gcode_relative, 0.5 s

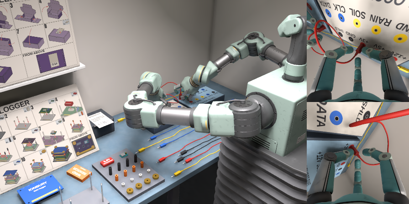R 648 -106 82, 69 -12 -71, 71 -5 70, 26, tips 0 -20 147, 18 11 146, -19 10 146. L 652 64 81, 41 -46 -78, -47 63 -62, 26, tips 0 20 146, 19 -11 147, -19 -11 146. Base. Camera -472 1012 910, 67 -56 -49, -64 -77 0

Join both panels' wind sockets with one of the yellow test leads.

T1 G91 G1 X10.9 Y-27.3 Z75.9 A-12.6 B8.4 C14.0 S31.7
T1 M100 (thumb) 0.0 -2.0 -0.6
T1 M100 (index) 1.2 0.7 0.0
T1 M100 (middle) -0.7 1.9 -0.1
T2 G91 G1 X5.7 Y17.4 Z67.0 A12.1 B0.3 C-8.9 S32.9
T2 M100 (thumb) 0.0 4.3 0.0
T2 M100 (index) -0.5 -0.8 0.5
T2 M100 (middle) -1.7 -0.9 0.4
M100 (base) -0.3 0.1 0.0
